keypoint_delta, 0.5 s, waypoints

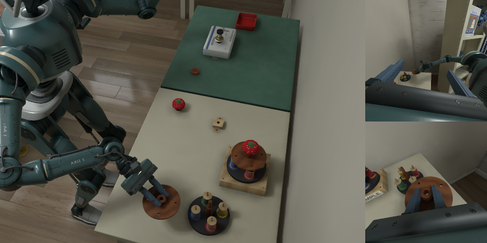R -71 996 540, 69 54 -48, -57 -1 -82, 29. L -102 612 1110, -17 7 -98, -96 23 18, 110. Base. Camera 1947, 0 76 65, 100 0 0

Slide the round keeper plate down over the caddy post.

R608459476502499518542500561 L500500500
